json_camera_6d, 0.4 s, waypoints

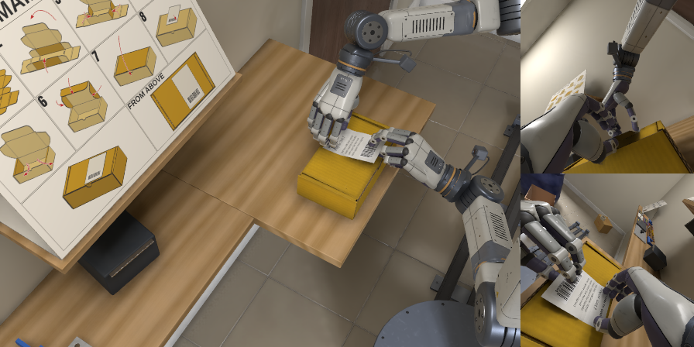R 164 -84 1212, -1 62 79, -52 67 -53, 41, tips 15 18 125, 21 74 125, 4 74 125, -12 75 122, -27 77 109. L 242 -58 1174, -79 -15 59, 38 64 67, 21, tips 14 -26 124, 24 -62 125, 6 -62 125, -10 -41 63, -21 -39 57. Base. Camera 1809, 0 -61 -79
{"right": {"position": [0.164, -0.084, 1.212], "rotation": [0.857, 0.409, -0.314, -0.516, 0.673, -0.531], "gripper": 0.041, "thumb": [0.015, 0.018, 0.125], "index": [0.021, 0.074, 0.125], "middle": [0.004, 0.074, 0.125], "ring": [-0.012, 0.075, 0.122], "little": [-0.027, 0.077, 0.109]}, "left": {"position": [0.242, -0.058, 1.174], "rotation": [0.476, -0.756, 0.450, 0.378, 0.638, 0.671], "gripper": 0.021, "thumb": [0.014, -0.026, 0.124], "index": [0.024, -0.062, 0.125], "middle": [0.006, -0.062, 0.125], "ring": [-0.010, -0.041, 0.063], "little": [-0.021, -0.039, 0.057]}, "base": [0.000, 0.000, 0.000]}

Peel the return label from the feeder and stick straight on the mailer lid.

{"right": {"position": [0.164, -0.081, 1.216], "rotation": [0.857, 0.407, -0.317, -0.516, 0.669, -0.536], "gripper": 0.038, "thumb": [0.015, 0.021, 0.125], "index": [0.021, 0.075, 0.125], "middle": [0.004, 0.075, 0.125], "ring": [-0.012, 0.075, 0.122], "little": [-0.027, 0.077, 0.109]}, "left": {"position": [0.242, -0.057, 1.174], "rotation": [0.476, -0.756, 0.450, 0.379, 0.638, 0.670], "gripper": 0.022, "thumb": [0.016, -0.025, 0.125], "index": [0.024, -0.062, 0.126], "middle": [0.007, -0.062, 0.125], "ring": [-0.010, -0.041, 0.066], "little": [-0.021, -0.039, 0.059]}, "base": [0.000, 0.000, 0.000]}
